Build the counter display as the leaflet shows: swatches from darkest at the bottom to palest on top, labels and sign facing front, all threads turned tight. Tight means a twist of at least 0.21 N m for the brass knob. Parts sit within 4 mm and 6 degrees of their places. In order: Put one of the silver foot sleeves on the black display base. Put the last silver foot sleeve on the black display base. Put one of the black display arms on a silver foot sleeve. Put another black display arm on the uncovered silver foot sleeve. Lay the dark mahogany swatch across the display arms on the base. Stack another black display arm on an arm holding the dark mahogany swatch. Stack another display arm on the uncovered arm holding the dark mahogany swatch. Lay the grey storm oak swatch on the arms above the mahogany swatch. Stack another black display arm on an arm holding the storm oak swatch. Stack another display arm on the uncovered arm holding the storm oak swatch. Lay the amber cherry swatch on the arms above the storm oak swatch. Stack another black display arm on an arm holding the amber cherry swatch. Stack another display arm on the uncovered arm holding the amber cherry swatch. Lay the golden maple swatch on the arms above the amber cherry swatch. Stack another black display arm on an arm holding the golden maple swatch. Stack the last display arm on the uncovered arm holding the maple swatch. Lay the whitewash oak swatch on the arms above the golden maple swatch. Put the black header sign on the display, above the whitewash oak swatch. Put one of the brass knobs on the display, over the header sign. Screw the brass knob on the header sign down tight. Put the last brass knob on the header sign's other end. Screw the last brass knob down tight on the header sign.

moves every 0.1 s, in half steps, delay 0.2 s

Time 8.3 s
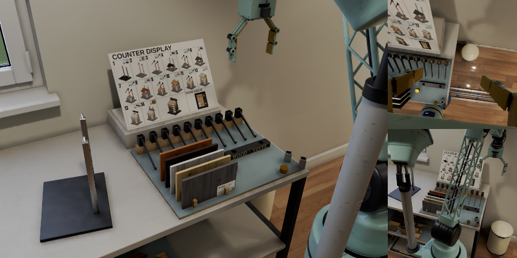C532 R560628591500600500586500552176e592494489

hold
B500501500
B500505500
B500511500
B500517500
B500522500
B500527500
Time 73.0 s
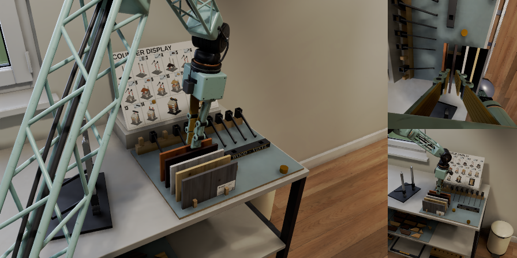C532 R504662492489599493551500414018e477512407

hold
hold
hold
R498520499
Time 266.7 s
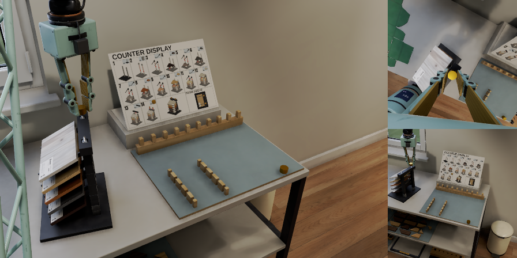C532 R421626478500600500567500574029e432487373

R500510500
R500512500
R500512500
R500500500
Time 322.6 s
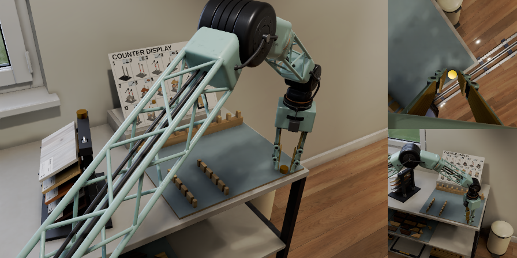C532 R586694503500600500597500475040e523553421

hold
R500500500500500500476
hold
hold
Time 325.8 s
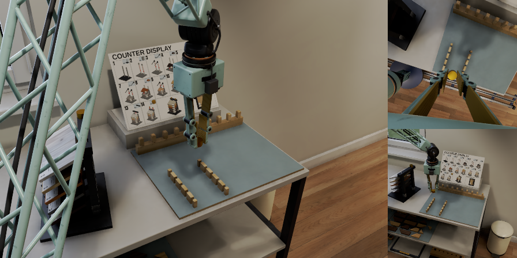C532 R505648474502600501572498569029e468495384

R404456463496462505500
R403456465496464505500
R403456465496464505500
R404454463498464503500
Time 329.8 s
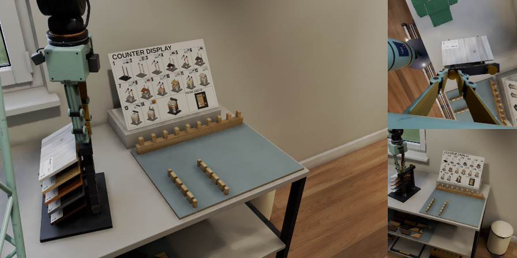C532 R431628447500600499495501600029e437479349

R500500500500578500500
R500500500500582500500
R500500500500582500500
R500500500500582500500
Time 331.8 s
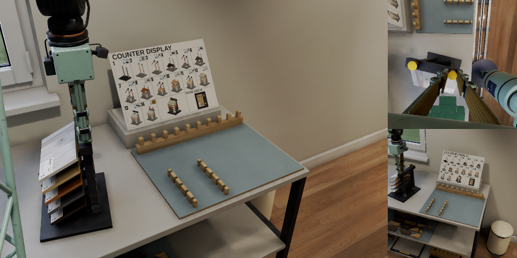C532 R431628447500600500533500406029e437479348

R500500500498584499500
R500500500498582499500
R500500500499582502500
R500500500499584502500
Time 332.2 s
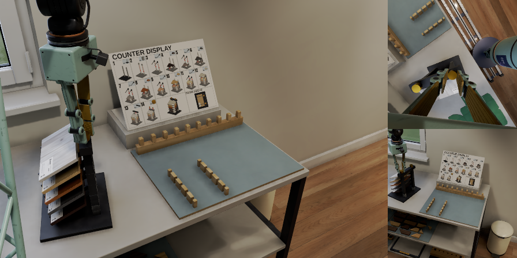C532 R431628447500600500473500404029e437479348

R500500500500584500500
R499500502498580499500
R499500502498572499500
R499500502500556500510
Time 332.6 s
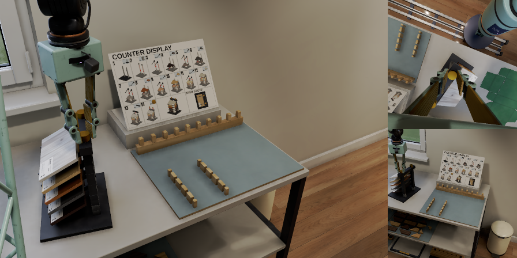C532 R431628447499600500423499436029e437479348

R500500500502512501508
R500500500502468501500
R500500500502436501500
R500500500502420501500
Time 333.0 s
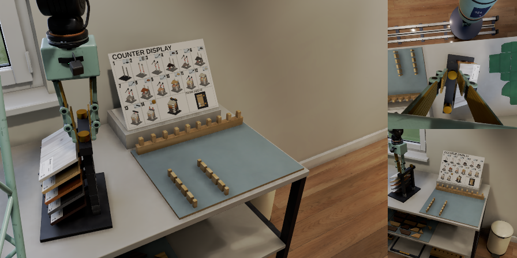C532 R431628447500600499405500467039e437479349

R500500500500414500500
R500500500500414500500
R500500500500416500500
R500500500500416500500
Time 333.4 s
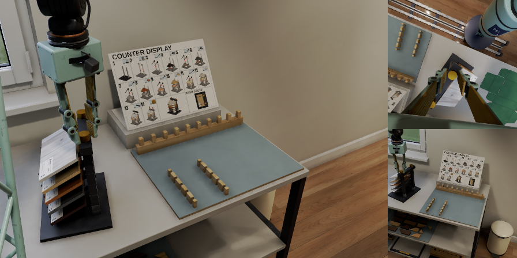C532 R431628447500600500435500424037e437479349

R500500500500416500500
R500500500500414500500
R500500500500416500500
R500500500500416500500
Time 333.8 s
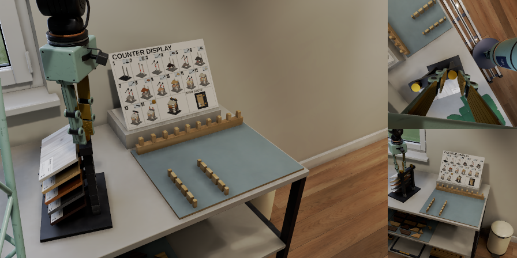C532 R431628447500600500491500400037e437479349

R500500500500416500500
R500500500500416500500
R500500500500416500500
R500500500500416500500
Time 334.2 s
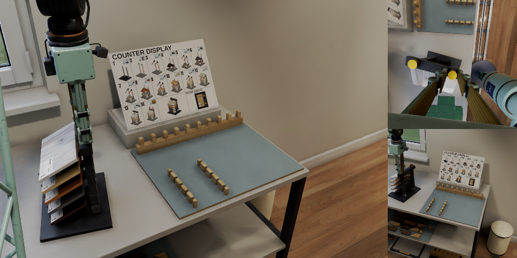C532 R431628447500600500550500413037e437479349

R500500500499416502500
R500500500499414502500
R500500500500416500500
R500500500502416501500
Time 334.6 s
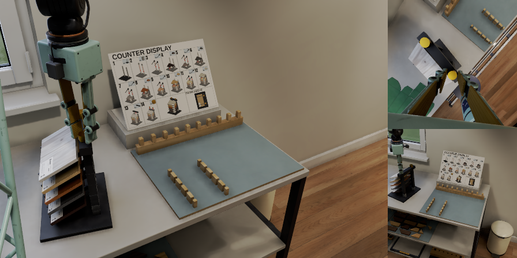C532 R431628447500600500591500458037e437479349

R500500500502416501500
R500500500500416500500
R500500500500416500500
R500500500500416500500
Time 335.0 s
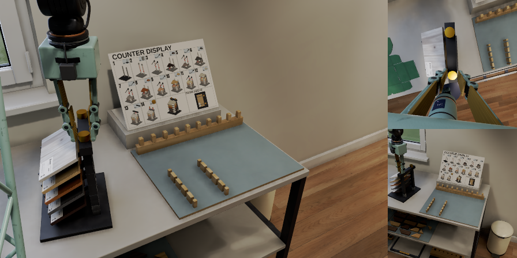C532 R431628447499600500598501519037e437479349

R501500498500416500500
R500500500500416500500
R500502500500416500500
R500500500502416501500
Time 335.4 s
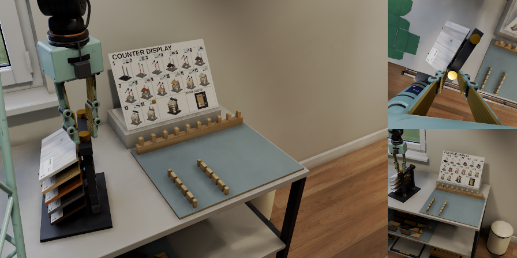C532 R431628447500600499569501572037e437479349

R500500500502414501500
R500500500500416500500
R500500500500416500500
R500500500500416500500
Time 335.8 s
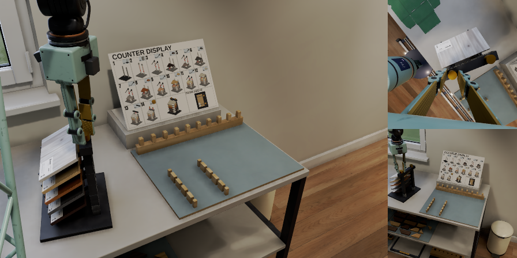C532 R431628447499600500515500599037e437479348

R500500500502416501500
R499502502500416500500
R501500498500416500500
R500500500500416500500
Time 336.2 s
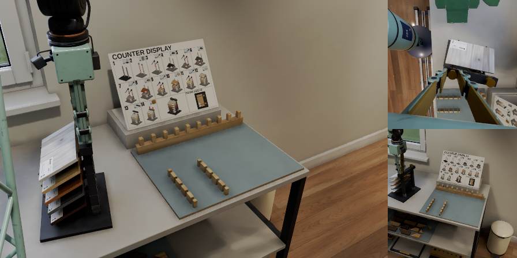C532 R431628447499600500455500589037e437479349

R500500500502416501500
R500500500502426501500
R500500500500438500500
R500498500500462500500
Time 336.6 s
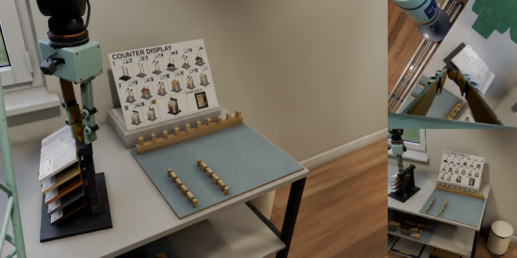C532 R431628447500600500412500547037e437479349

hold
hold
hold
R500502500500524500479
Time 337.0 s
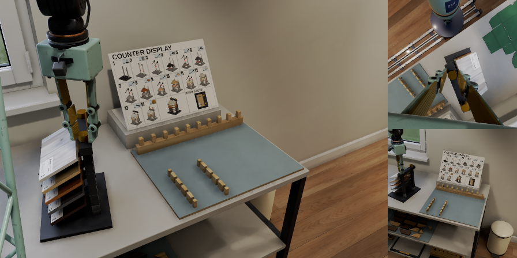C532 R431628447500600500402500518037e437479348

R500500500500548500500
R500500500500568500500
R500500500500580500500
R500500500498584499500
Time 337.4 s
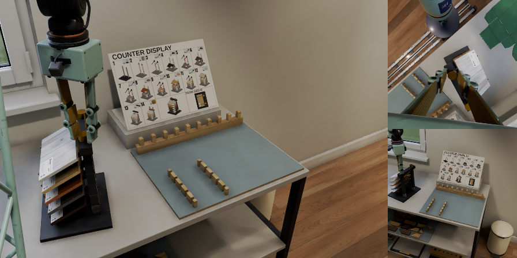C532 R431628447499600500406500535034e437479348

R500500500498584499500
R500500500500584500500
R500500500500586500500
R500500500500586500500
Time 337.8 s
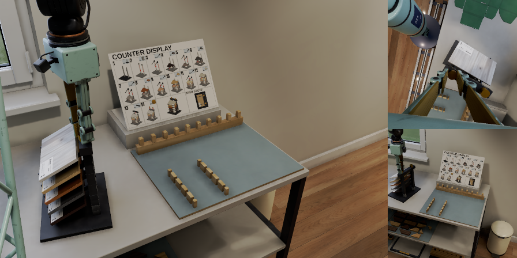C532 R431628447500600499441500581029e437479349

R500500500500584500500
R500500500500584500500
R500500500498584499500
R500500500500584500500
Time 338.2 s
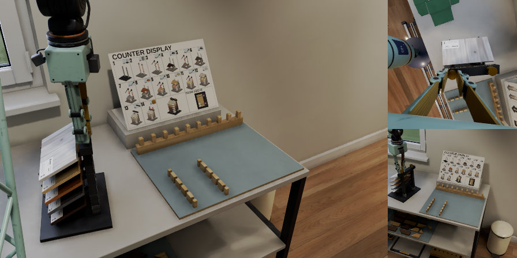C532 R431628447500600500499500600029e437479348

R500500500500584500500
R500500500499586502500
R500500500497586500500
R500500500500584500500
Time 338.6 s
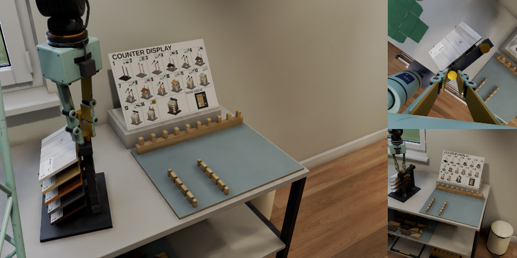C532 R431628447500600500557500582029e437479348

R500500500500584500500
R500500500500584500500
R500500500498584499500
R500500500500584500500
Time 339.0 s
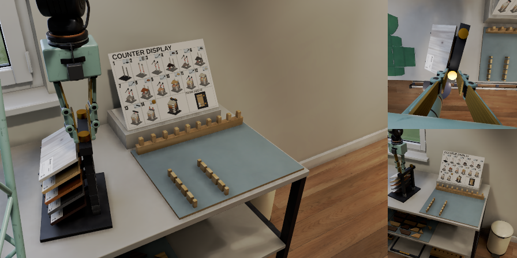C532 R431628447500600500594500534029e437479348

R500500500500584500500
R500500500500584500500
R500500500500586500500
R500500500500586500500
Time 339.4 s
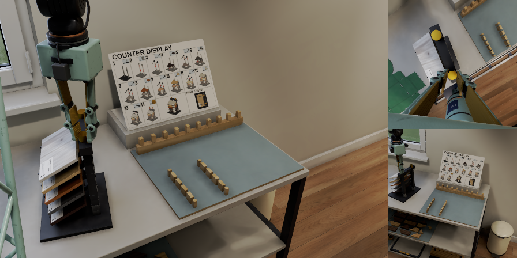C532 R431629447500600500596500473029e437479349

R500500500500584500500
R500500500500584500500
R500500500500584500500
R500500500500584500500
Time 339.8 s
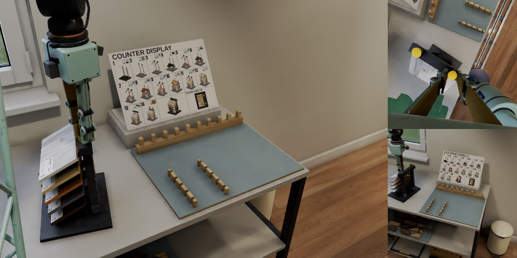C532 R431629447500600500563500422029e437479349

R500500500499584502500
R500500500500584500500
R500500500500586500500
R500500500500584500500
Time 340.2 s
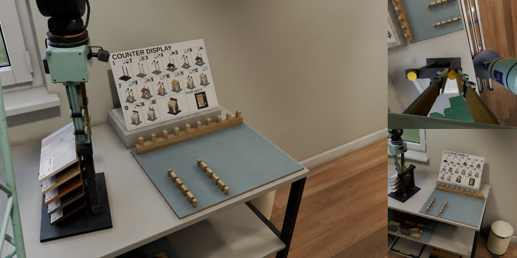C532 R431629447500600500507500400029e437479349

R500500500499584502500
R500500500499584502500
R500500500498586499500
R500500500498584499500
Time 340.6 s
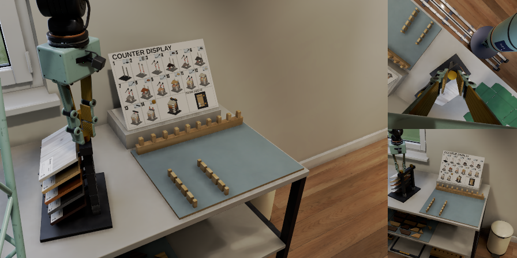C532 R431629447499600500448500415029e437479348

R500500500500574500500
R500500500502558501510
R500500500500516500508
R500500500500470500500
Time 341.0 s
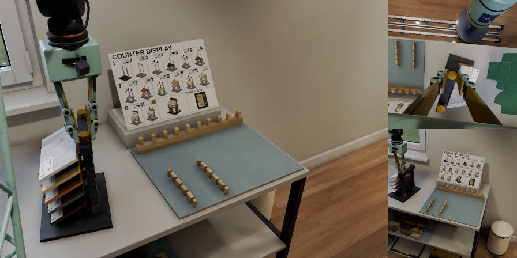C532 R431629447500600500409500458029e437479349

R500500500500438500500
R500500500500422500500
R499500502500416500500
R500500500500414500500
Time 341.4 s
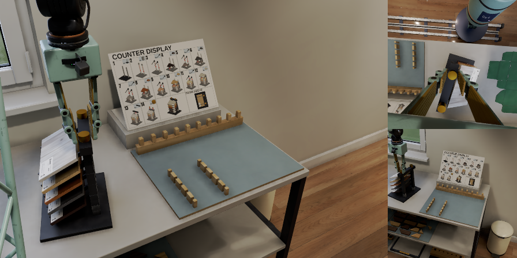C532 R431629447500600500414500449037e437479349

R500500500500414500500
R500500500500414500500
R500500500499416502500
R500500500499416502500
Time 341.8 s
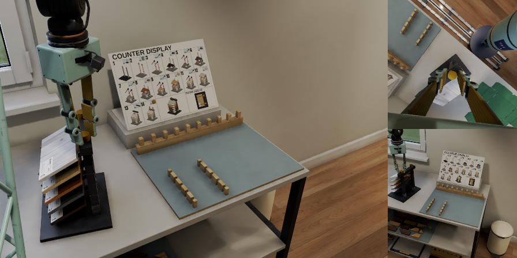C532 R431629447500600500460500409037e437479349

R500502500500416500500
R500500500500416500500
R500500500502416501500
R500500500502416501500
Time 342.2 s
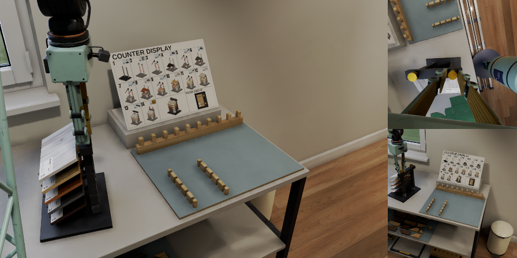C532 R431629447500600499520499402037e437479349

R501500498500416500500
R500500500500414500500
R500500500500416500500
R500500500500416500500
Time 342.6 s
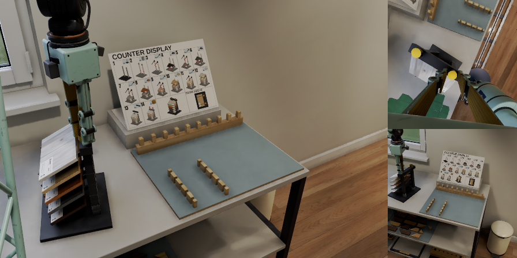C532 R431629447499600500573500431037e437479349

R500500500500416500500
R500500500500416500500
R500500500500416500500
R500500500500416500500
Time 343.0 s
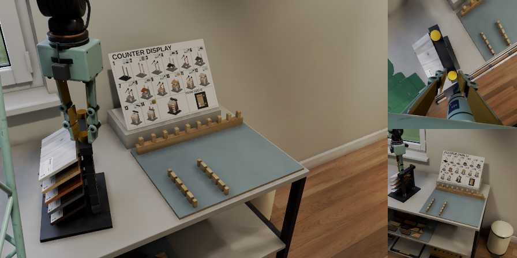C532 R431629447500600499599500486037e437479349

R500500500500416500500
R500500500502416501500
R500500500502414501500
R500500500500414500500
